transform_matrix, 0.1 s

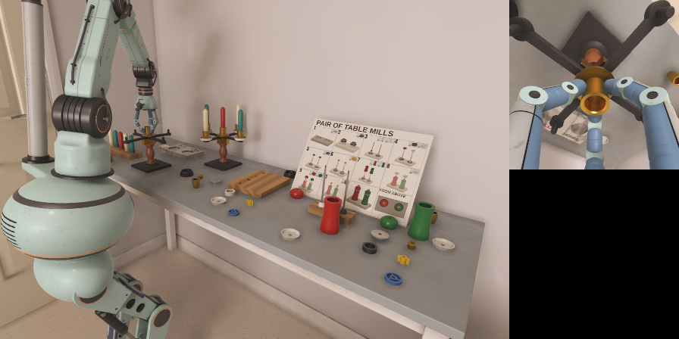R 340 260 176, -2 1 -100, -17 99 1, 24, tips 0 -19 146, 17 11 146, -17 11 146. Base. Camera -415 -940 475, 74 58 -33, 63 -78 3
matrix: -0.986 -0.166 -0.018 0.340 -0.167 0.986 0.011 0.260 0.016 0.014 -1.000 0.176; gripper: 0.024; thumb: 0.000 -0.019 0.146; index: 0.017 0.011 0.146; middle: -0.017 0.011 0.146
base: 0.000 0.000 0.000

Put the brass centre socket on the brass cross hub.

matrix: -0.948 0.318 -0.007 0.339 0.318 0.948 0.019 0.260 0.013 0.016 -1.000 0.177; gripper: 0.009; thumb: 0.000 -0.009 0.141; index: 0.001 0.002 0.138; middle: -0.001 0.003 0.138
